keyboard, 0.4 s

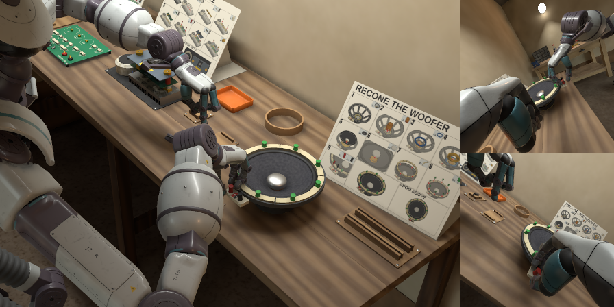R 29 1049 1244, 7 100 4, 72 -8 69, 22, tips 22 37 153, 34 79 155, 9 79 153. L -45 1004 1492, 20 94 -28, -77 33 55, 0, tips 29 -54 100, 26 -59 153, 8 -55 93. Base. Camera 1172, 2 60 80, 100 -3 0

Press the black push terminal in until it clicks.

R> d1 r20 z3 middle 0 0 2
